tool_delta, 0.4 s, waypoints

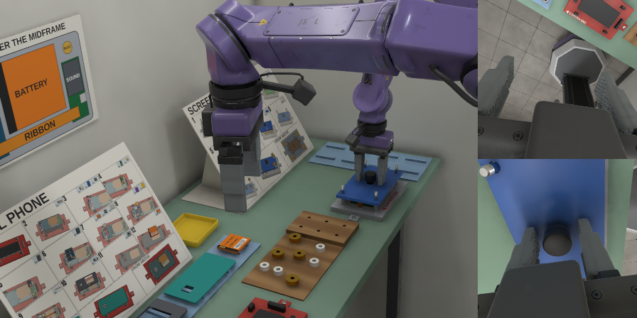R 274 740 1405, -1 100 0, 86 1 -51, 46. L -24 408 778, 0 100 0, 21 0 98, 94. Base. Camera 803, -3 43 90, 100 7 0

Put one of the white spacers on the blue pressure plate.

R494498473 L500500500
